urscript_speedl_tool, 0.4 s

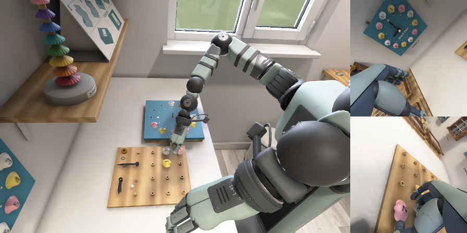R 58 642 504, 0 100 0, -40 -1 -92, 29, tips 13 10 91, 13 68 91, 5 36 62, -8 34 55. L 66 338 124, 0 100 0, 98 0 19, 81, tips 13 10 103, 18 -89 104, 3 -89 105, -11 -90 102. Base. Camera 672, 4 67 74, 100 -7 0

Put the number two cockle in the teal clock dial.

speedl(in_tool([-0.001, 0.001, 0.029, 0.00, 0.00, 0.00]), a=5) # right
rq_move(163) # right
set_thumb([0.000, 0.000, 0.000]) # right
set_index([0.000, 0.000, 0.000]) # right
set_middle([0.000, 0.000, 0.000]) # right
set_ring([0.000, 0.000, 0.000]) # right
speedl(in_tool([0.000, 0.000, 0.000, 0.00, 0.00, 0.00]), a=5) # left
rq_move(0) # left
set_thumb([0.000, 0.000, 0.000]) # left
set_index([0.000, 0.000, 0.000]) # left
set_middle([0.000, 0.000, 0.000]) # left
set_ring([0.000, 0.000, 0.000]) # left
set_base([0.000, 0.000, 0.000])
